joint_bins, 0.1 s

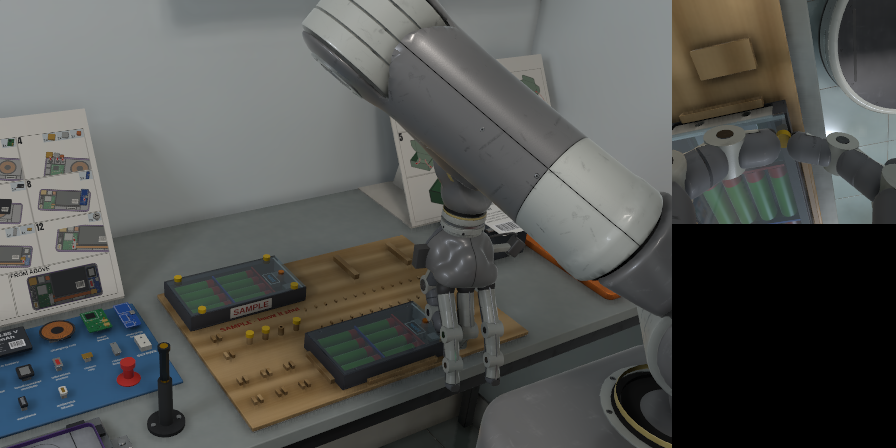R joints -47 56 -66 127 54 63 110, 464 -58 42, -3 1 -100, -97 23 3, 4, tips 0 -15 158, 30 97 175, 0 13 160, -30 97 175. Torso joints 757. Camera -261 594 720, 75 -47 -47, -49 -87 7

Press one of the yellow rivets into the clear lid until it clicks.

129 129 129 128 129 127 127 0 128 128 128 128 127 129 128 128 128 128 127 128 128
